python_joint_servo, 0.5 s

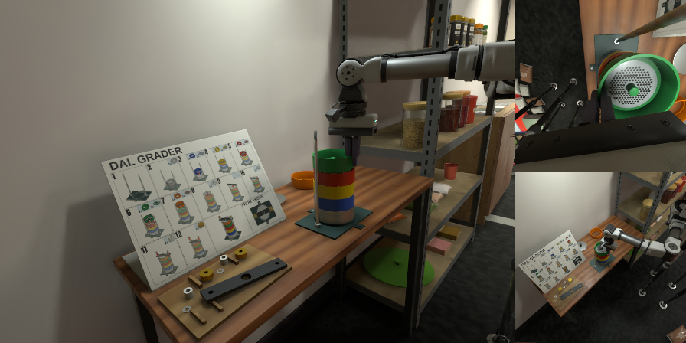R joints -105 98 88 98 -98 -91 93, 534 431 181, -1 0 -100, 100 6 -1, 4. Torso joints 623. Base. Camera 245 1148 407, 63 -72 -30, -77 -63 -9
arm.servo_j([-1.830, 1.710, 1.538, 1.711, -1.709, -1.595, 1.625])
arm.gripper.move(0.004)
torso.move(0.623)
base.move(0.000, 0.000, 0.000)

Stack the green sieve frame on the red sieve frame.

arm.servo_j([-1.836, 1.698, 1.539, 1.719, -1.697, -1.586, 1.622])
arm.gripper.move(0.034)
